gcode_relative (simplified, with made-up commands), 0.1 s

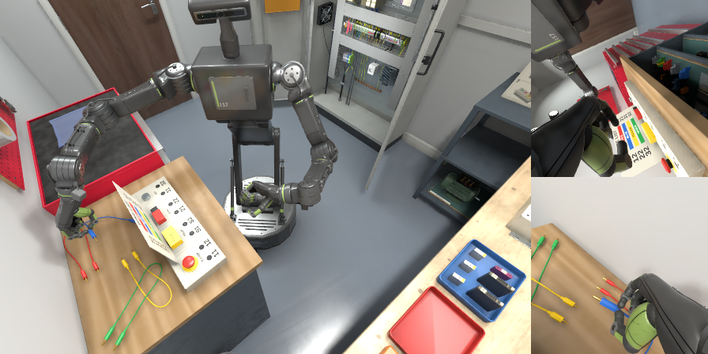R 614 -409 1029, -1 19 -98, 79 -60 -12, 0, tips 18 37 106, 19 57 107, 6 44 66, -10 42 58, -22 41 53. L 508 71 1026, 55 -78 -30, 82 57 0, 15, tips 17 -26 106, 17 -68 108, 6 -44 74, -10 -40 66, -22 -39 60. Base. Camera 926 232 1724, -61 -11 -78, -9 99 -7

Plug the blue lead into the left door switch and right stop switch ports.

T1 G91 G1 X-12.5 Y9.6 Z32.1 A-2.4 B-2.7 C5.4 S0.5
T2 G91 G1 X0.0 Y0.0 Z0.0 A0.0 B0.0 C0.0 S15.0
